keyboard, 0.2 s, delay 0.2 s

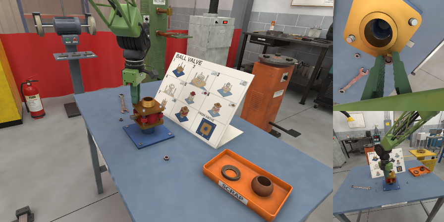R -103 334 672, 0 100 0, -22 0 -98, 16. Base. Camera 466, 2 48 88, 100 -5 0

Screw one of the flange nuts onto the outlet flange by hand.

> z15
